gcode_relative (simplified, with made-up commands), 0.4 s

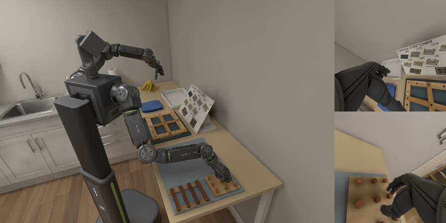R 161 -694 885, 0 0 -100, 0 -100 0, 34, tips 13 16 104, 20 63 105, 5 63 105, -8 34 55, -18 33 50. L 550 -91 1277, 0 0 -100, -100 0 0, 81, tips 13 10 103, 18 -89 104, 3 -90 105, -11 -90 102, -24 -88 86. Base. Camera -522 -829 1682, 73 48 -48, 50 -86 -8

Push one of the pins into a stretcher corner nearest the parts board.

T1 G91 G1 X6.8 Y2.0 Z1.3 A0.0 B0.0 C0.4 S34.4
T2 G91 G1 X0.2 Y0.5 Z0.0
